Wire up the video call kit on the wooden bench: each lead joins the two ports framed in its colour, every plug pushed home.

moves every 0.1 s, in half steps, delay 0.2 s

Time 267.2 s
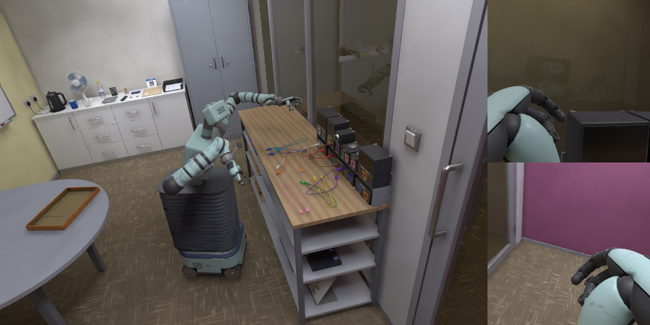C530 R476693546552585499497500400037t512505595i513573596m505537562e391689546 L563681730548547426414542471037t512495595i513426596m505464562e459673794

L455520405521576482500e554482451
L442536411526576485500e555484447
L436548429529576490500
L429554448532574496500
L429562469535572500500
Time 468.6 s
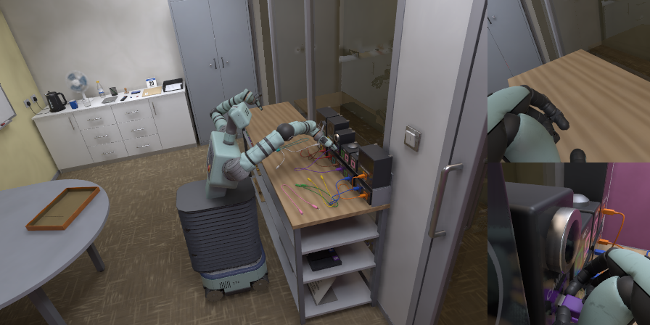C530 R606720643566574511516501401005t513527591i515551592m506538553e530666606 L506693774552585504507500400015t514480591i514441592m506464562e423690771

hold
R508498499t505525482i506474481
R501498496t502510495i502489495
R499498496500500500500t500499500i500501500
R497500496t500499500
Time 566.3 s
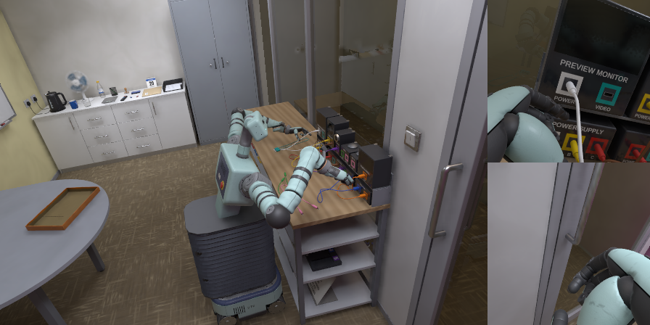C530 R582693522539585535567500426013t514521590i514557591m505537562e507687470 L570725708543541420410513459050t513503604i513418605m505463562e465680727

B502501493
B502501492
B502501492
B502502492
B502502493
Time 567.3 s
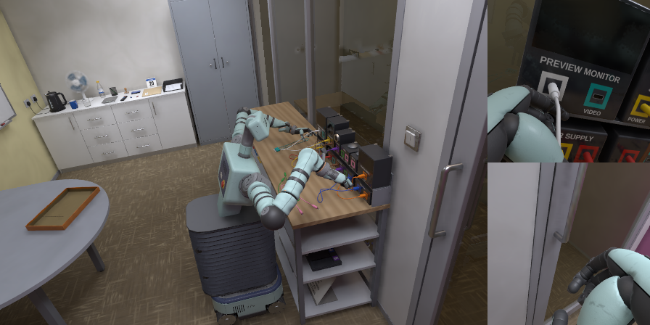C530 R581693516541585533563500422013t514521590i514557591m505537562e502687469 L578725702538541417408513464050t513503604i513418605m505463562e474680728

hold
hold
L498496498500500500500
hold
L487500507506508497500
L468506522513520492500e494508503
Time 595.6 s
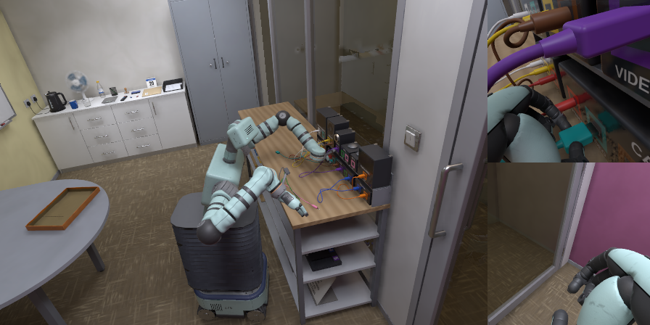C530 R533693481548585520537500407013t514521590i514557591m505537562e443687459 L598746655555583512513506401007t516474591i515446592m505462553e533672669

hold
hold
hold
L505498503
L507500505t502474482i507529475
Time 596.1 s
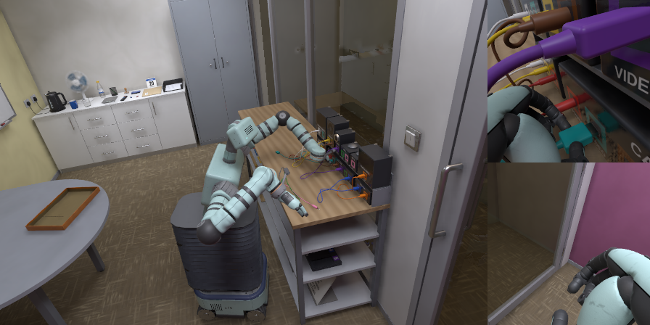C530 R533693480548585520537500407013t514521590i514557591m505537562e444687459 L598746655555582512513506401007t516474591i515446592m505462553e533672669

Lt502478486i507527479
Lt501479487i506526481
L505500503t502481488i506524483
Lt501481489i505523484
Li505522485
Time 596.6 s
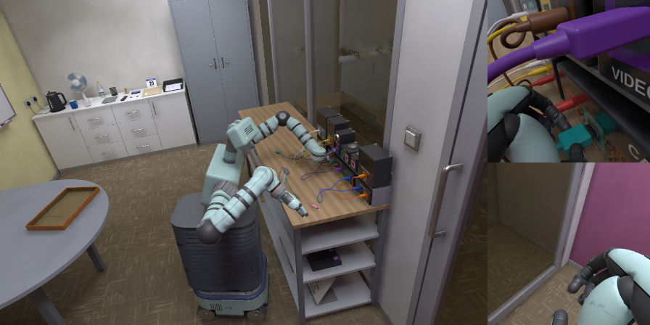C530 R533693480548585520537500407013t514521590i514557591m505537562e444687459 L599746655555582512513506401008t515475591i515447591m505462553e533672669

Lt502481490i505521486
L504498501t502479488i505523483
L509498502t502478487i506524482
L513496502500498500500
L516498501t503477487
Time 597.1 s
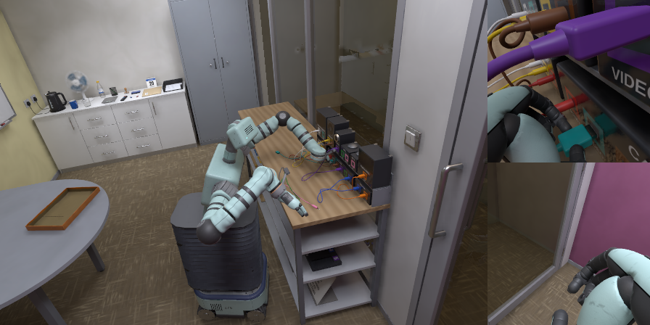C530 R533693481548585520537500407013t514521590i514557591m505537562e444687459 L599746655555582512513506401008t515476591i515448591m505462553e533672669

L516500501
L516498501
L514498499
hold
hold
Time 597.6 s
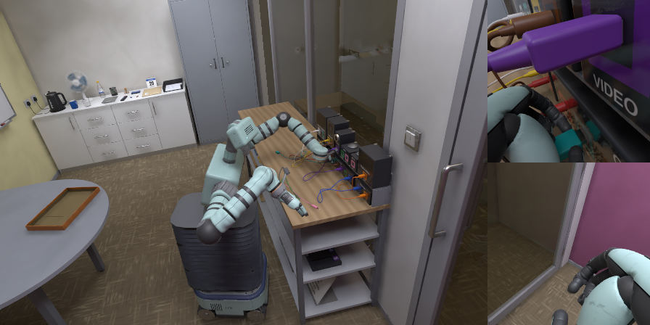C530 R533693481548585519537500407013t514521590i514557591m505537562e444687459 L602746655555582513514506401008t513476591i515448592m505462553e534674667

hold
hold
hold
L498496498
L491496496
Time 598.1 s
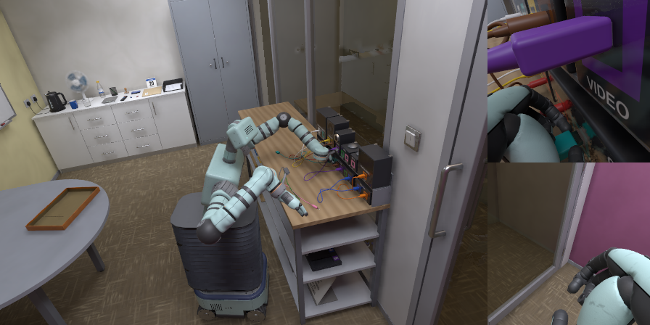C530 R533693481548585519537500407013t514521590i514557591m505537562e444687459 L603746655556582513514506401008t513476591i515448592m505462553e534674667

L480494494
L470488493
L460478495
L455470496
L463472497
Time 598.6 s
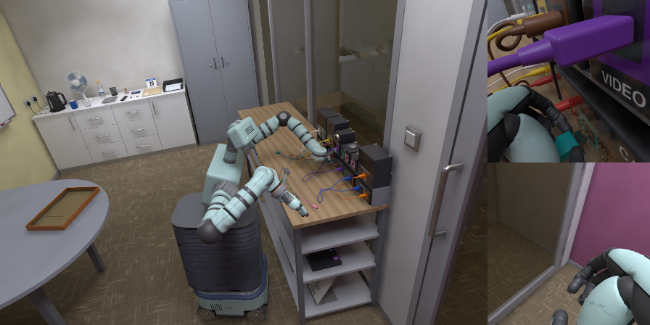C530 R533693480548585519537500407013t514521590i514557591m505537562e443687459 L599745654556582512513506401008t514477592i515449592m505462553e533672668

L475480497
L487490498
hold
hold
hold
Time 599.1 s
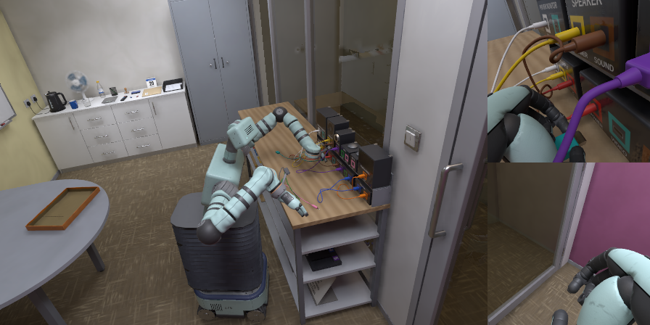C530 R533693481548585519537500407013t514521590i514557591m505537562e443687459 L591740653556582512514506401008t514477592i515449592m505462553e529666670

Lt504475484i506523484
hold
hold
hold
hold
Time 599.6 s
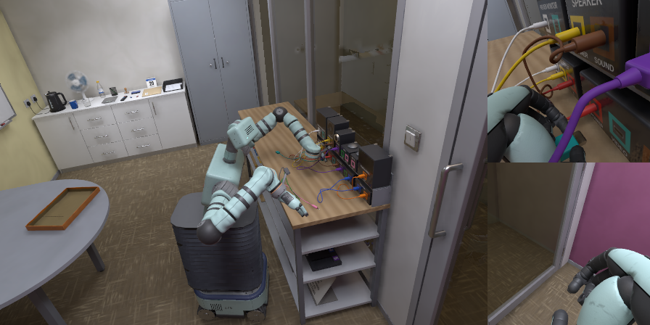C530 R533693481548585519537500407013t514521590i514557591m505537562e443687459 L591740653555582513514506401008t515477592i515449592m505462553e529666670

hold
hold
L507504505500502498500t503472480i507526478
L516514509499506494500t504468474i508529472
L523520512497508493500t504468473i508529471
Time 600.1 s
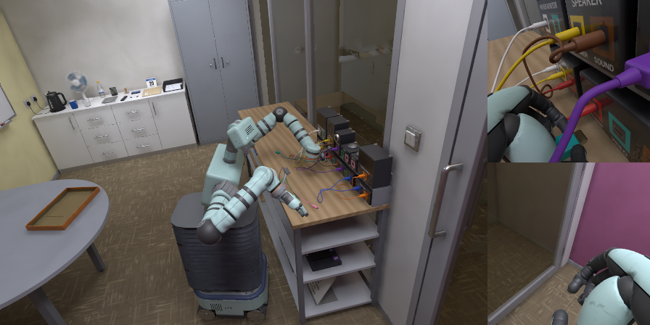C530 R533693481548585519537500407013t514521590i514557591m505537562e443687459 L591740653555582513514506401008t515476592i515449593m505462553e529666670

L527522511497508493500t504467472i508530470
L524514510t504468473
L520508506500504498500
L515502503
L509498504
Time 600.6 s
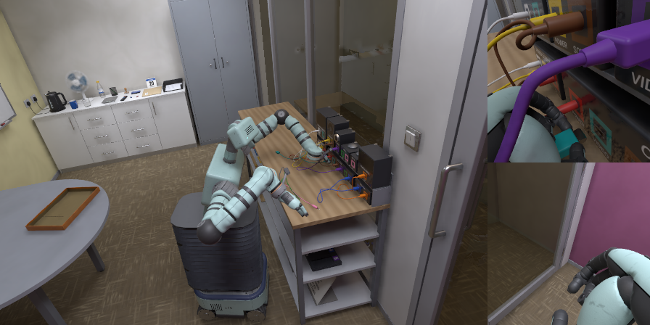C530 R533693481548585519537500407013t514521590i514557591m505537562e443687459 L598745655560580508509504400007t515474592i515447593m505462553e531671672

L503498504
hold
hold
hold
hold
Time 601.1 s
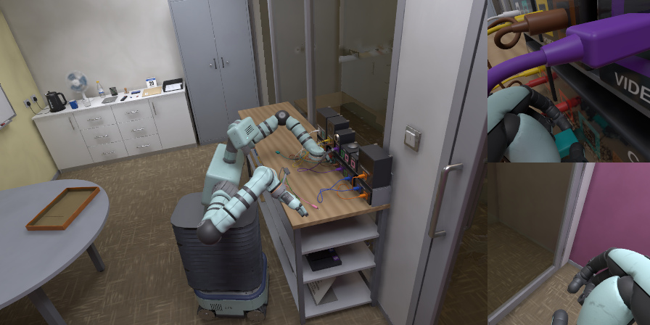C530 R533693481548585519537500407013t514521590i514557591m505537562e443687459 L600746656560580507507504400007t515474592i515447593m505462553e532672672

hold
hold
L500496500503496504500
L502498498505492507500i508532469
L502498498505492505500
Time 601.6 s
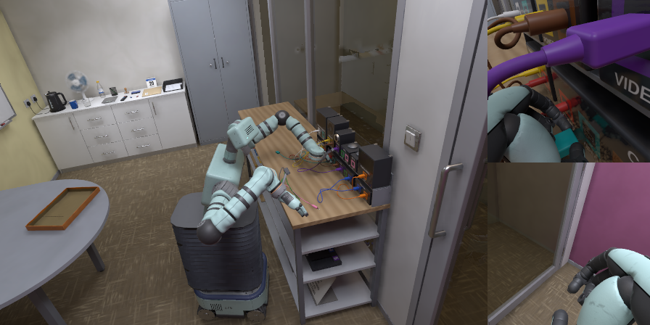C530 R533693481548585519537500407013t514521590i514557591m505537562e443687459 L600746656560580508508504400007t515474592i515447593m505462553e532672672

L504498499503496504500
L504498501
L502498502
L503496504500498500500
L505496503
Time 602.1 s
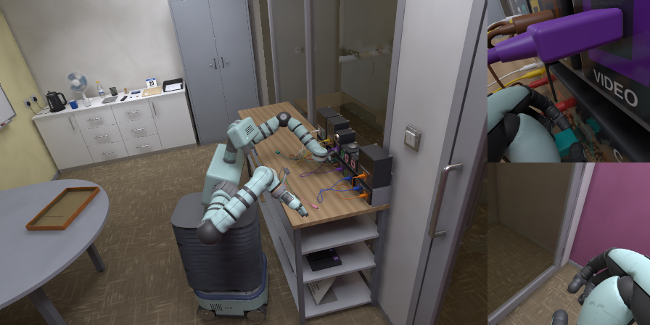C530 R533693481548585519537500407013t514521590i514557591m505537562e443687459 L602746655556582513512507401007t515474591i515447593m505462553e533673667

L504498501500500500500
L502498502
hold
hold
Lt506470475i509533468
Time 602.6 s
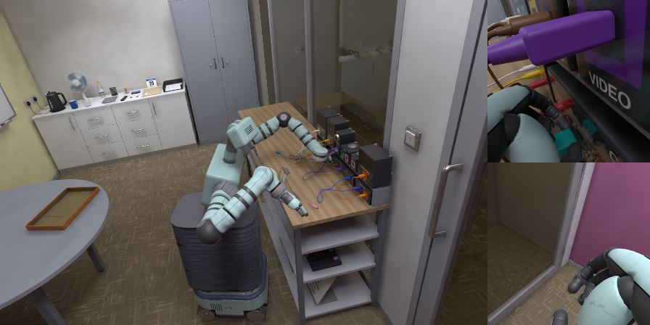C530 R533693481548585520537500407013t514521590i514557591m505537562e444687459 L602746655556582513512508401007t514473591i515446593m505462553e534673667

hold
hold
hold
L501498504500498500500
L503498504498496500500
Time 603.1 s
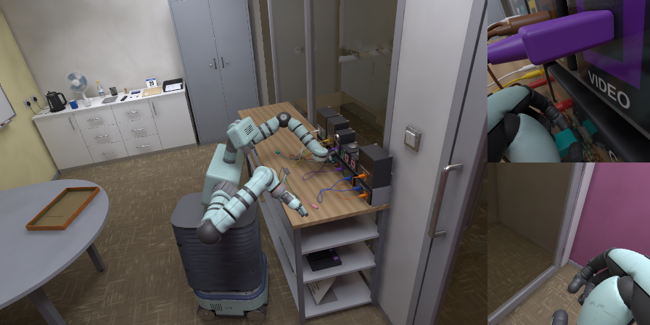C530 R533693480548585520537500407013t514521590i514557591m505537562e444687459 L602746655556582513512508401007t515474591i515446592m505462553e534673667

L502496502494496499500
L503496504490496500500
hold
L503498504
L503498504508500500500
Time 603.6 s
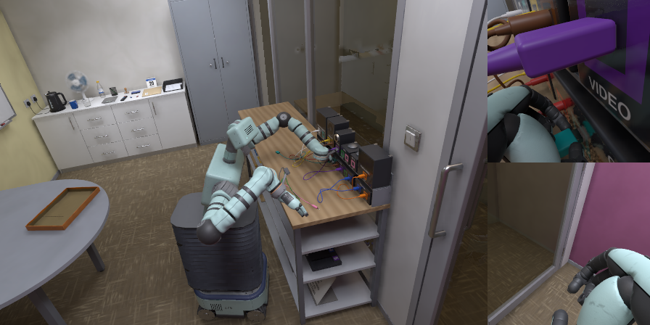C530 R533693481548585520537500407013t514521590i514557591m505537562e444687459 L602746655556582511515503401007t515474591i515446592m505462553e534674668

L503496504517500503500
L505496503513500502500
hold
L503498504496500501500
L503498504492500500500
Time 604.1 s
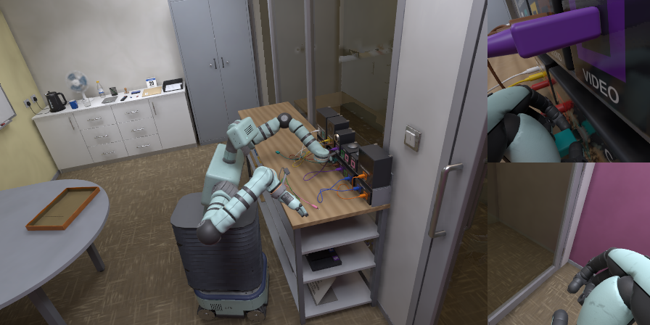C530 R533693480548585520537500407013t514521590i514557591m505537562e444687459 L602746655555581518515511402007t515473591i514446592m505462553e535674664

hold
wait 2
L501498504
L499498504
L496498503
L494498503
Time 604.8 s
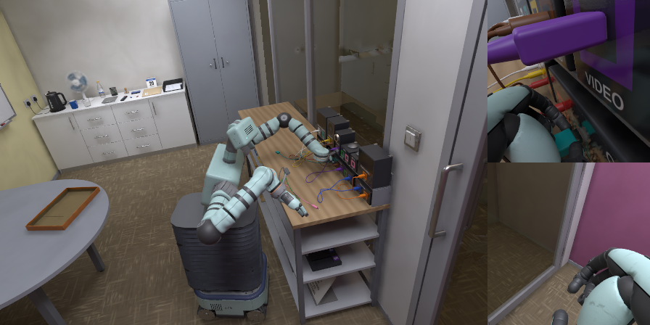C530 R533693480548585520537500407013t514521590i514557591m505537562e444687459 L602746655556582515515508401007t515474591i514446592m505462553e534674666

hold
hold
hold
L500498502498502500500
L501498504498506500500
L503498504498506500500
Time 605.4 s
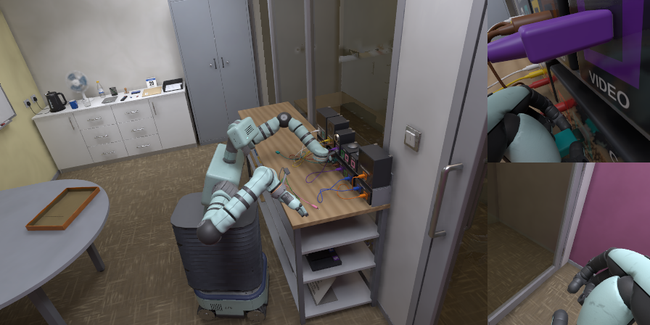C530 R533693480548585520537500407013t514521590i514557591m505537562e443687459 L602746655556582515515508401007t516473591i515446592m505462553e534673666

L505498503494502499500
L505500503492500500500
hold
L503500504508500500500
L503498506516500501500
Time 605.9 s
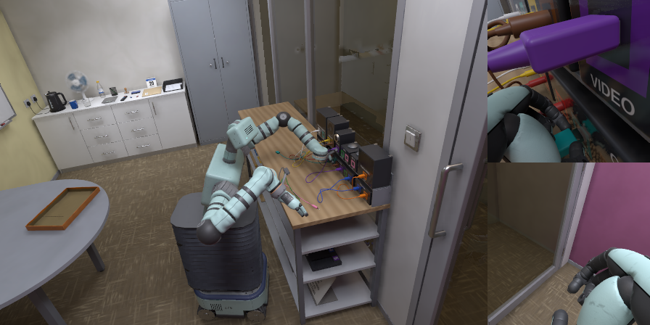C530 R532693480549585520537500407013t514521590i514557591m505537562e444687459 L602746655556582510512504401007t516473591i514446592m505462553e533673668

L503498506513500502500
L503496506
L503496504490500500500
L503496504479500498500
L502496502
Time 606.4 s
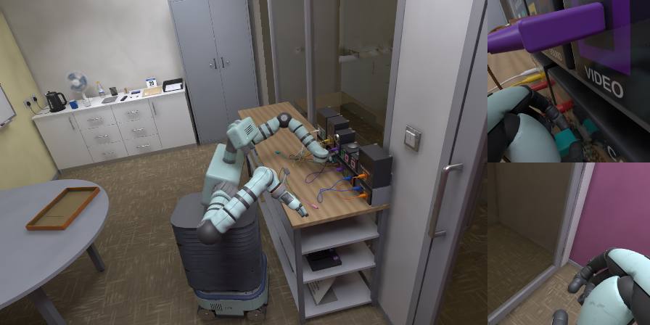C530 R533693480548585520537500407013t514521590i514557591m505537562e444687459 L602746655556581517512512401007t516473591i514446592m505462553e534673665

L502498502
L502500502508500500500
L502500502519500503500
L503500504t503470476
L503498506
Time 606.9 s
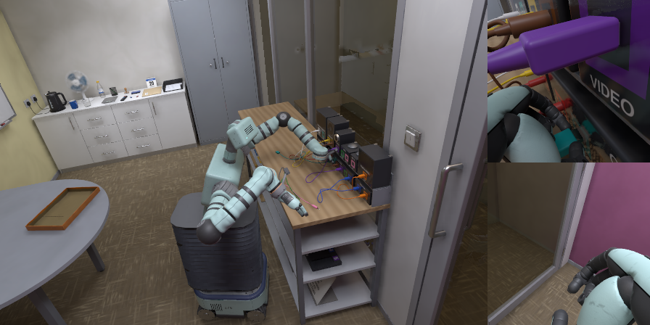C530 R533693481549585519537500407013t514521590i514557591m505537562e444687459 L602746655556582511512504401007t516473591i514446592m505462553e534673667

L503498507490500500500
L503496506481500497500
L503496504486500499500
L502498502
L502498502504500501500
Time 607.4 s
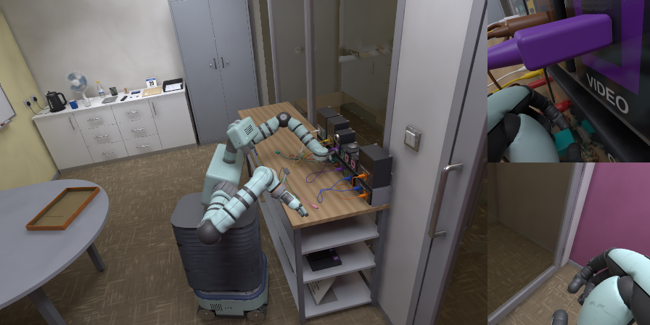C530 R533693480548585520537500407013t514521590i514557591m505537562e444687459 L603746655556582511512505401007t513473591i514446592m505462553e533673668

L502498502510500500500
hold
L500498502
L500498502t508471478i509534468
hold
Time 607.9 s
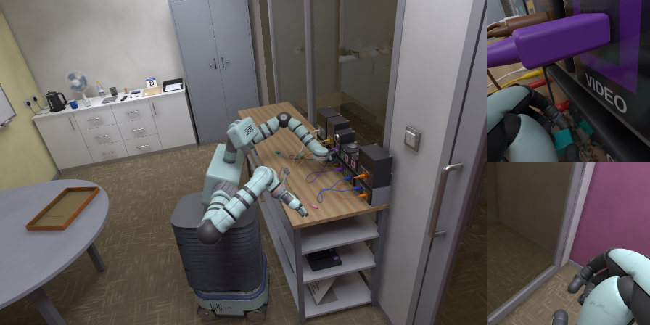C530 R533693480548585520537500407013t514521590i514557591m505537562e444687459 L603746655556582513512507401006t511472590i514445593m505462553e534673667

hold
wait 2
L494498501
L488498500
L479496498
L469494498
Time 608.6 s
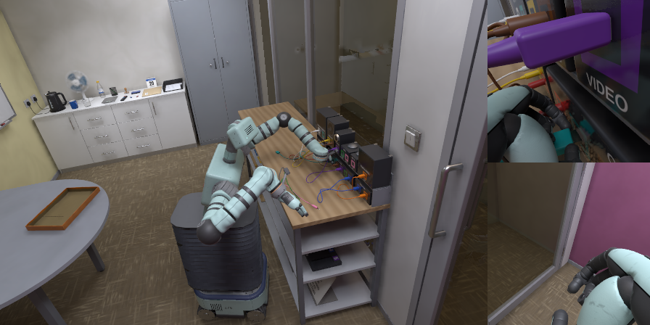C530 R533693481548585519537500407013t514521590i514557591m505537562e444687459 L602746655556582513512507401006t511472591i515445593m505462553e534673667

L459488500498500500500
L451482501496500501500t509471477i509534467
L447484500496500501500
L445490498496500501500
L445494498
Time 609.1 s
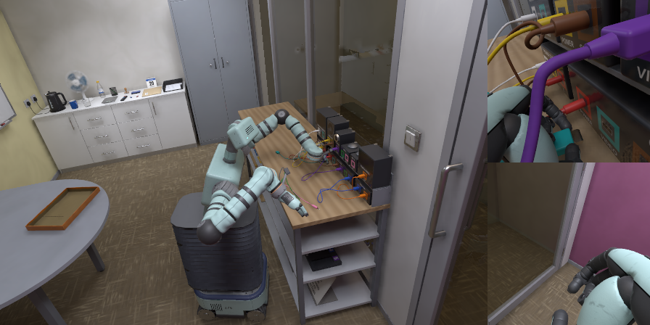C530 R533693480548585520537500407013t514521590i514557591m505537562e443687459 L595745654556582512512506401006t512472591i515445593m505462553e531669670

L445498498
L447506498
L451516499
L464526501
L476532502
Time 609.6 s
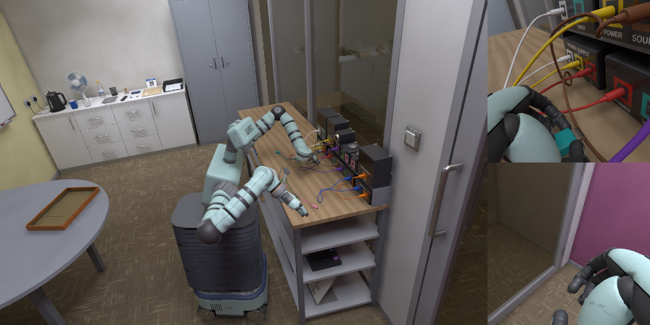C530 R533693481548585520537500407013t514521590i514557591m505537562e443687459 L579744653557582510511504401006t517473591i514445592m505462553e527665674

L486532503t503470474i509534471
L492526501
L496516501
L498508500
hold
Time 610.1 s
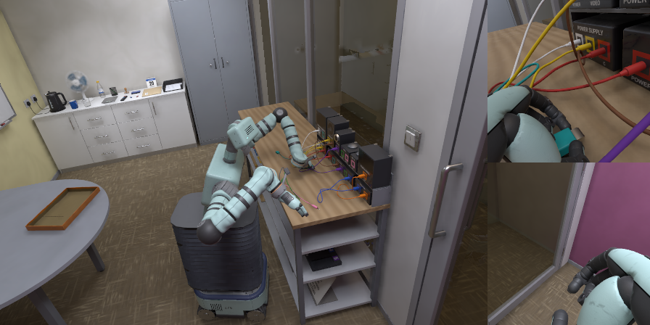C530 R533693481548585519537500407013t514521590i514557591m505537562e444687459 L573752653556582510512504401006t516472591i514445592m505462553e529669674

hold
hold
L498500502t503473477i508532474
L497500505498500498500t501483489i504521487m500501504
L497500505496500499500t499501498i501503497m500501508
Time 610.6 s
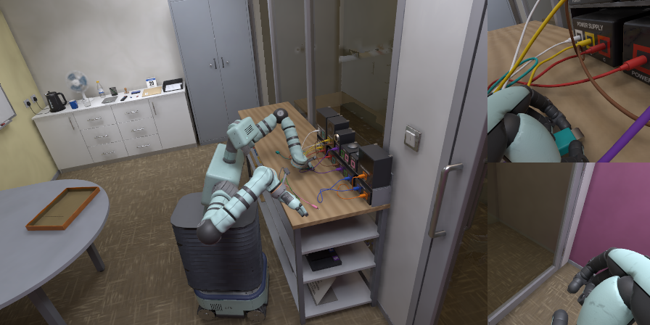C530 R533693481548585519537500407013t514521590i514557591m505537562e444687459 L573754653556582510512504401006t516472591i514445593m505462553e530670674

L499500504496500501500t498508500i499495499m500500506
L499500504t498509501i498493499m500500505
L497502505498500498500t498509501i498493500
L488502502498498498500t499503500i499498500m500500504
L480502500t500499499m500500505
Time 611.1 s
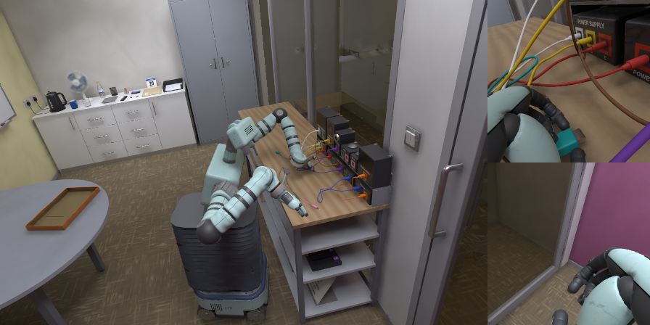C530 R533693480548585520537500407013t514521590i514557591m505537562e443687459 L572753654556582508512502401016t514481591i514441591m505464558e529670675

L477502498498498500500i500501500m500499505
L477502498498496498500i500501500m500499506
L477500496498496498500m500499502
L477498496
L484498499m500500499
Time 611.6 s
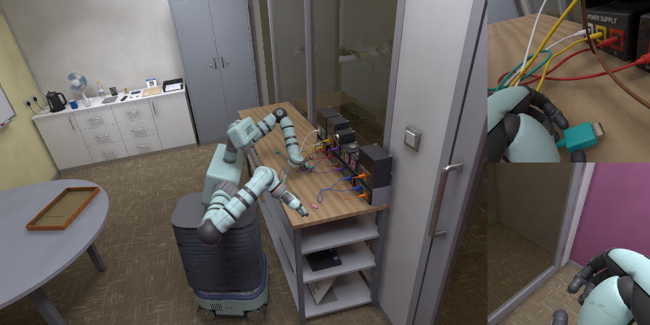C530 R533693481548585519537500407013t514521590i514557591m505537562e444687459 L567754653556582508514500401017t514481590i514440591m505463565e529670676

Lm499500498
Lm500501498
hold
hold
hold
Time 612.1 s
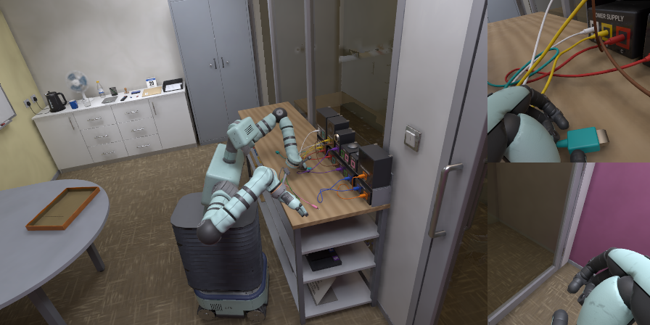C530 R533693481548585520537500407013t514521590i514557591m505537562e444687459 L565754653556582508515500401016t514481590i514440591m505463563e529669676

hold
L494498501500510500500
L492498500500522500500
L490498500500528500500
L490498502500528500500
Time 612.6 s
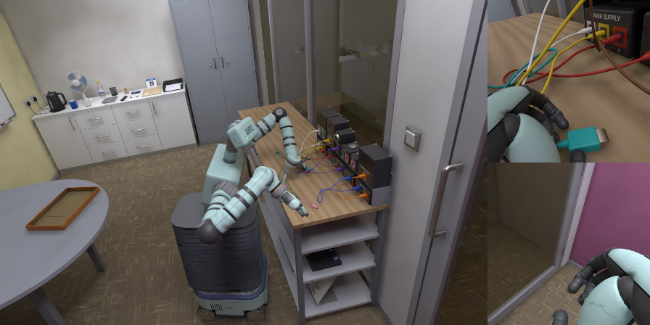C530 R533693480548585520537500407013t514521590i514557591m505537562e444687459 L564754652556582505509500400016t514481590i514440591m505464563e528669676

L491498504500526500500
L491498504500524500500
L493498503500516500500
hold
hold
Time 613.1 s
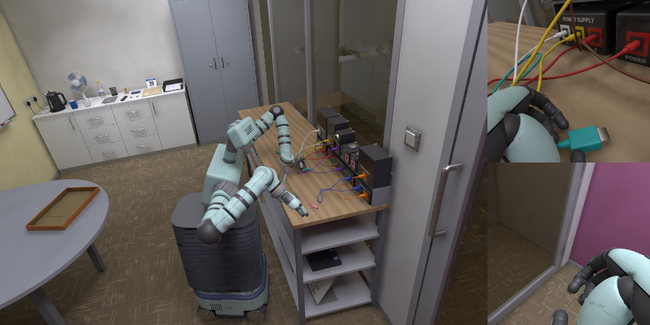C530 R533693481548585520537500407013t514521590i514557591m505537562e444687459 L562754652556583491485500401016t514481590i514440591m505464563e525667682

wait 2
L500492500500502500500
L500484500500506500500
L494480501498512498500
L490478500498516498500
L484480503500522500500
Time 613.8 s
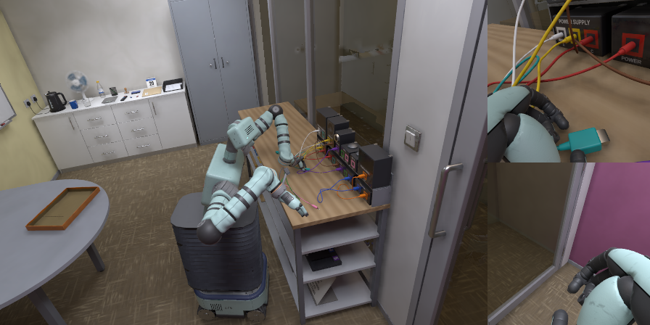C530 R533693481548585519537500407013t514521590i514557591m505537562e444687459 L562753652555583490481500402016t514481590i514440591m505464563e523666683

L482482503500524500500
L488488502500514500500
L494496503500504500500
L498498500
hold
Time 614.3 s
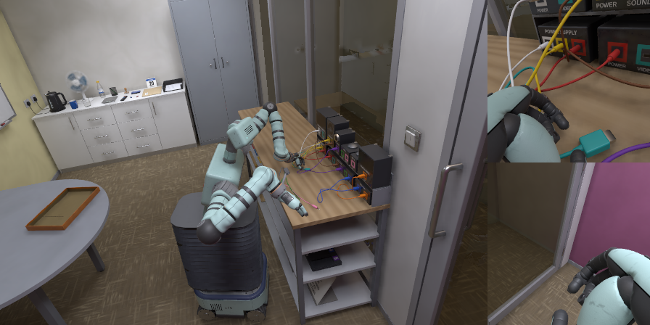C530 R533693481549585519537500407013t514521590i514557591m505537562e444687459 L559748652553582480465500406016t514481590i514440591m505464563e516664691

hold
hold
L498498502
hold
hold
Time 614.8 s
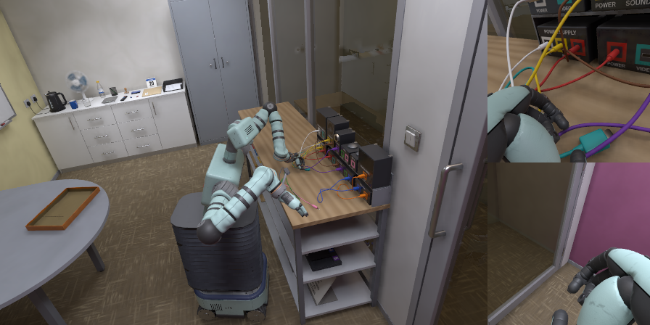C530 R533693481548585519537500407013t514521590i514557591m505537562e444687459 L559748652553583480465500407016t514481590i514440591m505464563e516664691

L498498502500502500500t500496500i500504500
L499498504t501495500i501505500
L501498506i501505500e499494496
L501498506500502500500i501505500e500494490
L501498506e499492494
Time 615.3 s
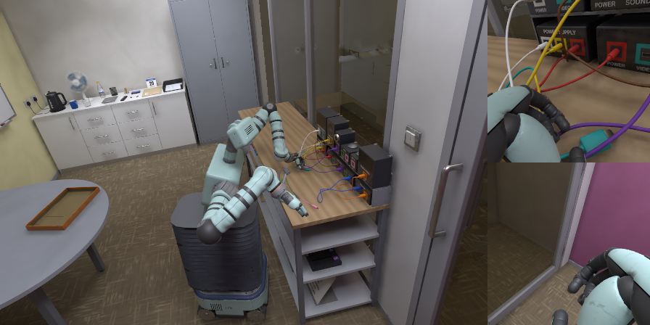C530 R533693481548585519537500407013t514521590i514557591m505537562e444687459 L559749652552583479464500407011t514477591i515444592m505464563e515664692

L501500504t500498500
L500506502t500498500
L500510500t499500500
L500508500t500497498i501506498m500500499
Lt500499500i499500500m500499500
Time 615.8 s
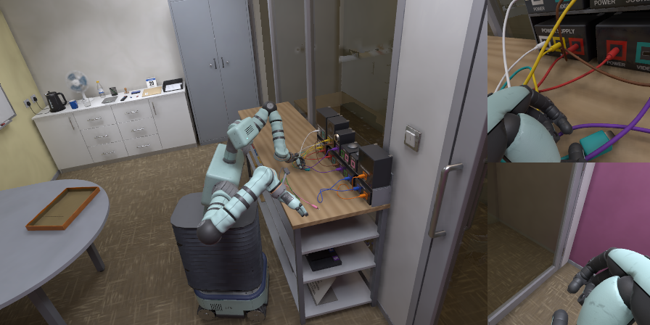C530 R533693481548585519537500407013t514521590i514557591m505537562e444687459 L560750653552583479463500407006t515474591i515448592m505464563e515663690

Lt500497499i500503499m500500499
Lt501492497i501506497m500500498
Lt501492496i502508496m500500497
Lt501495498i501504498m500500497
Lt499506503i498493503m500500502
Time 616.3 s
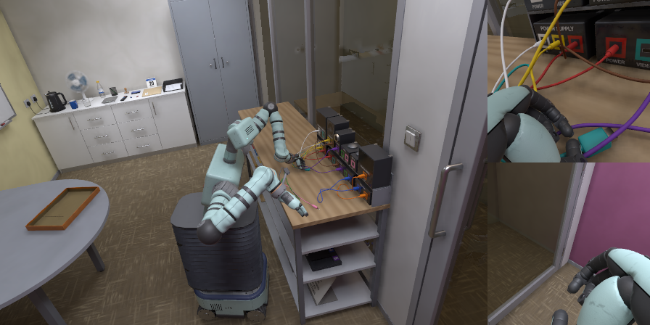C530 R533693481548585519537500407013t514521590i514557591m505537562e444687459 L560751653552583479463500407000t515469588i516454589m505464561e517663690

Li498492503
L496498501503498504500t499507503i498492503m500500502
L494498501503494506500t500504501m500500501
L496500501503492506500e511506492
L498504500503492504500i500499500
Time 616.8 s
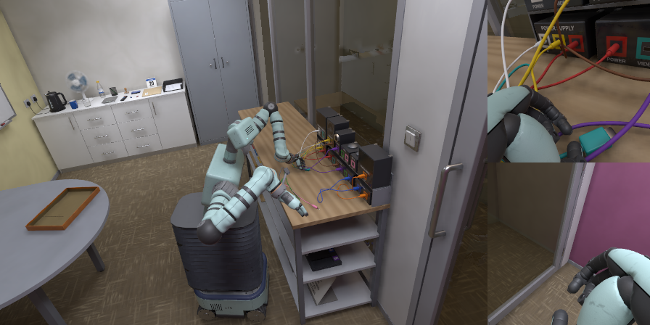C530 R533693481548585519537500407013t514521590i514557591m505537562e444687459 L559751653551584481464500407005t514473590i515448591m506464562e517663689

L498508500500496502500
L498508498
L498506498
L498504498
hold
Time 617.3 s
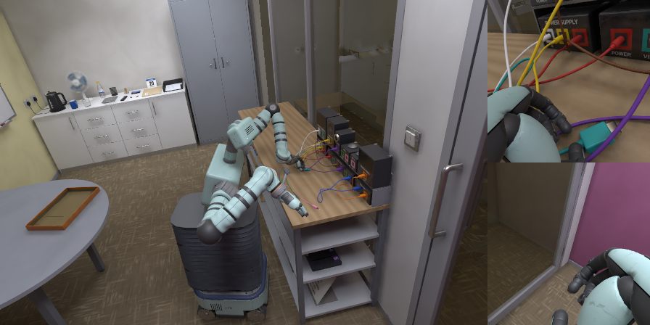C530 R533693481548585519537500407013t514521590i514557591m505537562e444687459 L559753652550585484468500405007t515474590i515447592m506464562e519665687

L498500500t499501500
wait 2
L500500500t499498500i500503500
L500500498t499496500i500505500
L500500498
L500500498i501505500
